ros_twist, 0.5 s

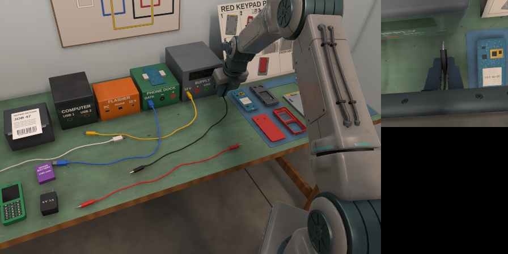R 429 -561 47, 23 -22 -95, -69 -73 0, 9. Base. Camera 217 328 718, 25 -69 -68, -92 -39 5

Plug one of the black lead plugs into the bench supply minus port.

twist: {linear: {x: 0.033, y: -0.032, z: 0.005}, angular: {x: 0.02, y: 0.02, z: 0.02}}
gripper: {position: 0.000}
cmd_vel: {linear: {x: 0.000, y: 0.000}, angular: {z: 0.000}}
